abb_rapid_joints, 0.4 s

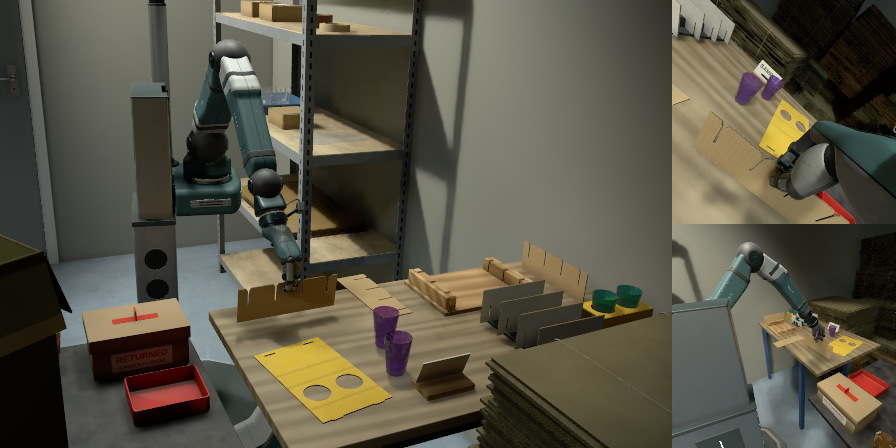R joints 79 34 107 3 2, 190 -571 98, 2 1 -100, 17 -99 0, 0, tips 15 39 124, 20 52 126, 4 54 125. Torso joints 612. Base. Camera -93 -1954 760, 25 91 -34, 97 -25 4
MoveAbsJ [78.8,33.6,107.0,2.6,1.8], vmax, fine, tool0;
g_MoveTo 0.0;
Set_thumb [15.0,39.4,123.9];
Set_index [20.4,52.3,125.6];
Set_middle [3.8,53.8,124.8];
Set_torso [611.6];
Set_base [0.0,0.0,0.0];

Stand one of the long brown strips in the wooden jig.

MoveAbsJ [78.8,32.9,106.9,3.4,1.8], vmax, fine, tool0;
Set_thumb [16.3,49.4,120.3];
Set_index [19.9,44.3,122.7];
Set_middle [4.1,51.0,123.5];
Set_base [0.1,0.0,0.0];
